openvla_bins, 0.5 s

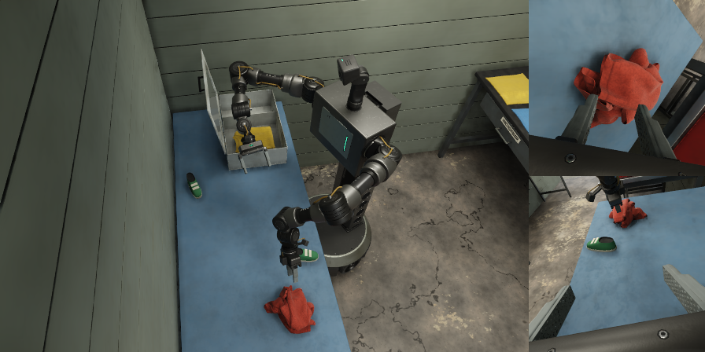R -33 -39 1887, 31 95 -6, -93 29 -23, 109. L 123 435 1732, 12 93 36, 36 30 -88, 47. Base. Camera 1772, 0 -60 -80

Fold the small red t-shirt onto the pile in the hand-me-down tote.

126 123 131 119 129 121 252 122 134 143 123 167 148 108 128 128 128
